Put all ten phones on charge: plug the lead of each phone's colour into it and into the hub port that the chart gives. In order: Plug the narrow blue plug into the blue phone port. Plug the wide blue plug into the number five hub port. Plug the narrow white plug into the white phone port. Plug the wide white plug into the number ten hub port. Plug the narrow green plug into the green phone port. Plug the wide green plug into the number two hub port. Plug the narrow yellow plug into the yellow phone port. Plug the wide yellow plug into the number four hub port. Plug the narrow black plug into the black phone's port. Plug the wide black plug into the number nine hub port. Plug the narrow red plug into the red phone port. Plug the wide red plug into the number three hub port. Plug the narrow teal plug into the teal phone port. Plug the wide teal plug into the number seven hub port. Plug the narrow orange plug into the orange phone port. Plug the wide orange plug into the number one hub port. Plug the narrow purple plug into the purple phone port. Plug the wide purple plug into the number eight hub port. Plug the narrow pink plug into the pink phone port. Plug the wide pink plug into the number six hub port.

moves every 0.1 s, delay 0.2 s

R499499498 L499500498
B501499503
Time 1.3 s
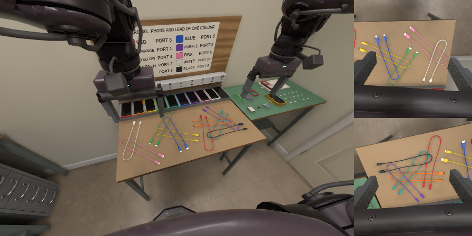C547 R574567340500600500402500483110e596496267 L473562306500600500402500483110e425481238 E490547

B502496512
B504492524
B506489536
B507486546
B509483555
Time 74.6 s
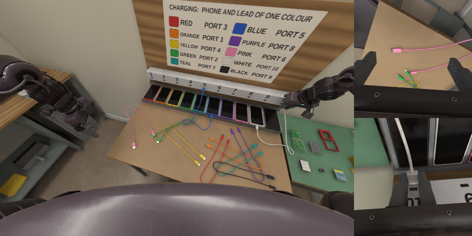C555 R643625354511592537404500529015e627559255 L410619321525597503487500599110e369549250 E500555

R501499505
R501499505
R501499505
R501499504
R502499505
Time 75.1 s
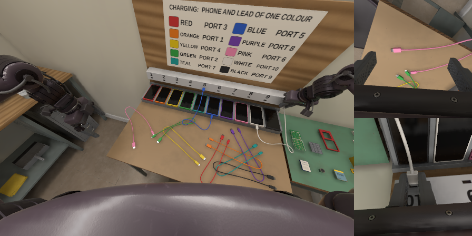C555 R644625357511592537404500529015e626561258 L410619321525597503487500599110e369549250 E500555

R502499507
R502500508
R503500510
hold
hold
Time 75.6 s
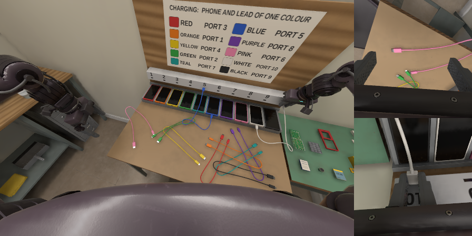C555 R645625359511593535404500529015e626562263 L410619322525597503487500599110e369549251 E500555

R502500509
R503500510
R503500511
R503500511
hold
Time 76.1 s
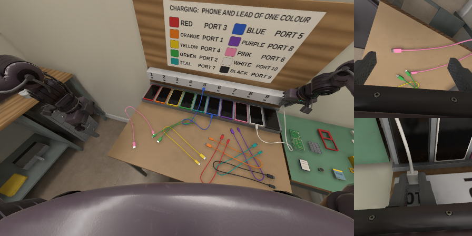C555 R645625360511593535404501529015e625562264 L410619322525597503487500599110e370549252 E500555

hold
hold
R501499505 L508504498500509500494
R500499502503499499512 L516508495500519499484
R499499501 L522512491500527498500
R499499501502500500500 L524514488500532498473
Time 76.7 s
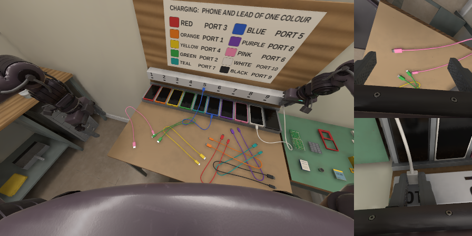C555 R645625360511593535404501529015e625562264 L411619322525597502492500600110e370549252 E500555

L524516487499536498500e507495524
L522517486499537497478e509487526
L519516487499537498500e511484528
L517516487499537498489e515486531
L513517488498537498500e519491533
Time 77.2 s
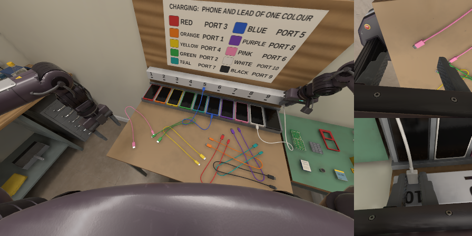C555 R645625360512592536404501529025e625561261 L423628315525596484552500585071e373546262 E500555

R498498499 L510517490498537499490e519494532
R497489496 L509516492498537499500
R496480489 L507516494498537499488
R492477475 L505516496498537499500
R485479465500496500513 L504516498498537500491
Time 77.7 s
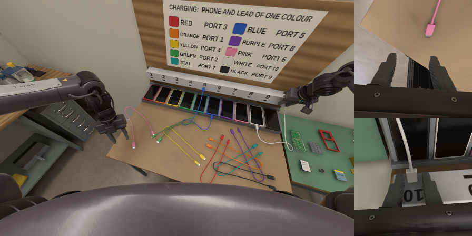C555 R644624359511592537404500528027e625561260 L431637309509594467596500529050e382542279 E500555

R470486466499484500500 L503515501498535501500e531498529
R456493471497473501526 L503514504498532500495e532498526
R451499479496467501500 L502511506499525500500e523500518
R451502485497464500536 L501508505499517500500
R453503485497463500500 L500504502500509500500
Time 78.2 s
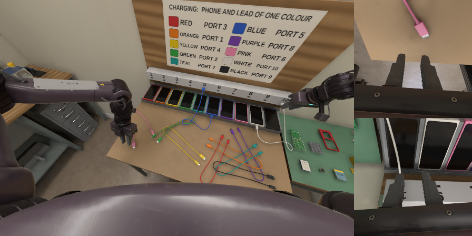C555 R632615344503593537400501507031e629552245 L433646310485592465592500461023e397541295 E500555

R456503482497464500520
R458502480497464499500
R462502480497465498513 L499499499500500500500
R470502483498470498500
R477502486499476499500
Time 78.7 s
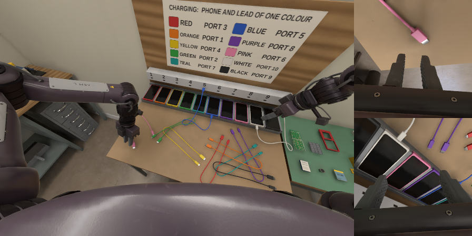C555 R607617335482595526419500441079e630552244 L434649311479592467585500447023e401542297 E500555

R480502487499479499512
R482501487498480499500e499500510 Le502501500
R483501487499481499500e499495509 Le501501500
R483500487500479498500e499492509 L499500499e501501500
R485501488499481498505e499492509 Le503500501
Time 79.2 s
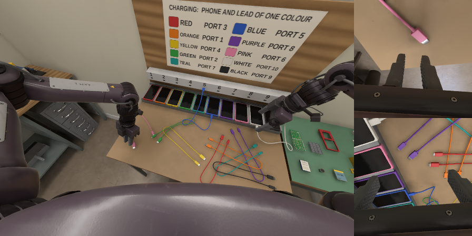C555 R594618327475596513455500411105e629553247 L434648311479592467585500447023e401542297 E500555

R488501490499484499500e498495508
R491500492500487499500e499496506
R495500495e499497504
R498499498500499500500e498498503
hold
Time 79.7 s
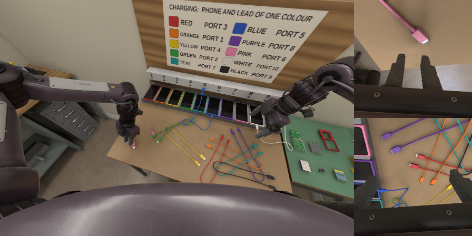C555 R588619322475597504487500401110e629550250 L434648311479592467585500447023e401541297 E500555

hold
hold
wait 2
L498500499
hold
hold
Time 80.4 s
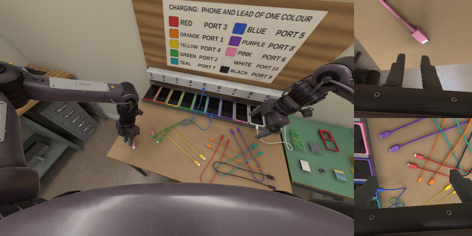C555 R587619321475597503488500401110e629549250 L434648311479592467585500447023e401541297 E500555

hold
B500500497
B500500486
B500500469
B500500453
B500500443
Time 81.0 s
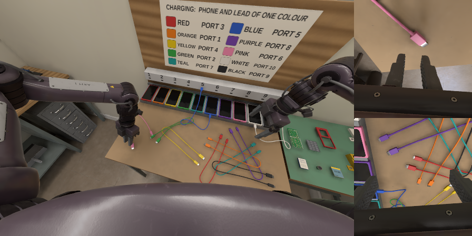C555 R587619321475597503488500401110e629549251 L434649311479592467585500447023e401541296 E500555

B499500439
B499500441
B500500449
B500500462
B500500479
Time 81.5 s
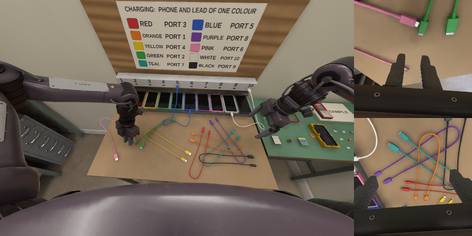C555 R587619321475597503488500401110e628549252 L434648311479592467585500447023e399541295 E500555

hold
hold
hold
hold
hold
